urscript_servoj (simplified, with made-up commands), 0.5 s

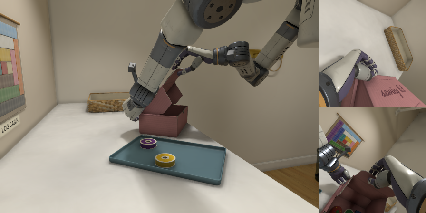R joints 31 17 -72 115 -42 -75 69, 521 46 249, 73 8 -68, 67 13 73, 13, tips 14 33 125, 21 61 125, 4 61 125, -13 61 121, -28 63 109. L joints 70 28 -118 62 45 15 143, 668 68 99, 5 -96 -27, -86 -18 47, 4, tips 16 -38 124, 21 -57 125, 4 -56 125, -13 -57 121, -28 -59 109. Torso joints 792. Base. Camera 277 780 265, 39 -90 -20, -92 -40 1
right: servoj([0.5459, 0.2900, -1.2522, 2.0047, -0.7391, -1.3003, 1.2025])
right: rq_move(220)
right: set_thumb([0.014, 0.033, 0.125])
right: set_index([0.021, 0.061, 0.125])
right: set_middle([0.004, 0.061, 0.125])
right: set_ring([-0.013, 0.061, 0.121])
right: set_little([-0.028, 0.063, 0.109])
left: servoj([1.2211, 0.4964, -2.0530, 1.0793, 0.7857, 0.2545, 2.4953])
left: rq_move(246)
left: set_thumb([0.016, -0.038, 0.124])
left: set_index([0.021, -0.057, 0.125])
left: set_middle([0.004, -0.056, 0.125])
left: set_ring([-0.013, -0.057, 0.121])
left: set_little([-0.028, -0.059, 0.109])
set_torso([0.792])
set_base([0.000, 0.000, 0.0000])

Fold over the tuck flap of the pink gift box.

right: servoj([0.5469, 0.2896, -1.2555, 1.9982, -0.7515, -1.2955, 1.2055])
right: rq_move(254)
right: set_thumb([0.015, 0.043, 0.125])
right: set_index([0.021, 0.055, 0.126])
right: set_middle([0.004, 0.051, 0.125])
right: set_ring([-0.013, 0.053, 0.121])
right: set_little([-0.028, 0.053, 0.109])
left: servoj([1.2212, 0.4954, -2.0541, 1.0777, 0.7857, 0.2554, 2.4966])
left: rq_move(244)
left: set_ring([-0.013, -0.057, 0.122])
